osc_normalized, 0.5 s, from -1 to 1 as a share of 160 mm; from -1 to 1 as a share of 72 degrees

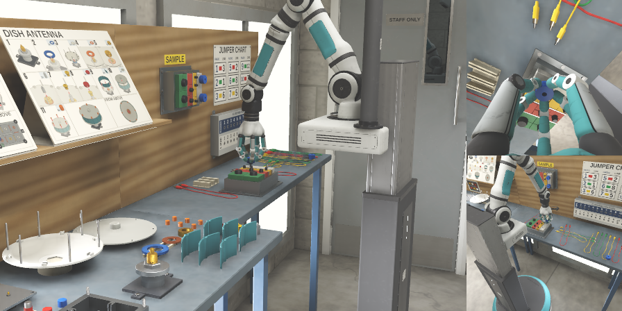R 461 -51 101, 1 0 -100, -93 36 -1, 27, tips 0 -21 147, 20 -7 146, 13 17 146, -13 17 146, -20 -6 146. Base. Camera -515 1938 540, 46 -87 -19, -88 -47 0

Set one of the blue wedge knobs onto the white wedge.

[0.000, 0.002, -0.041, 0.000, 0.000, 0.000, 0.85, 0.000, 0.000, 0.000, 0.000, 0.000, 0.000, 0.000, 0.000, 0.000, 0.000, 0.000, 0.000, -0.002, -0.010, -0.004, 0.000, 0.000, 0.000]
